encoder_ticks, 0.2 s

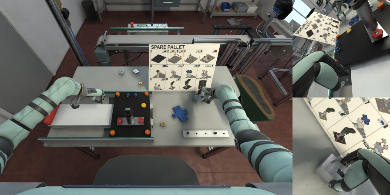R joints 28 23 1 49 56 -52 -19, 552 -357 24, 1 0 -100, 97 26 0, 38, tips 13 13 105, 17 64 105, 4 64 105. L joints 24 47 -30 87 94 -67 -24, 460 249 119, 0 0 -100, -50 86 0, 0, tips 11 -31 101, 21 -40 105, 4 -41 106. Torso joints 377. Base. Head 0 54. Camera 76 0 717, 57 0 -82, 0 -100 0
2371,2310,2057,2601,2681,1459,1827,38,13,13,105,17,64,105,4,64,105,2319,2578,1705,3043,3117,1284,1771,0,11,-31,101,21,-40,105,4,-41,106,377,0,0,2048,2049,2666

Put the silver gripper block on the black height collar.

2368,2312,2057,2612,2680,1451,1836,23,14,36,100,17,49,102,4,56,103,2318,2579,1705,3044,3117,1285,1771,0,14,-51,92,18,-31,101,3,-31,99,377,0,0,2048,2049,2666
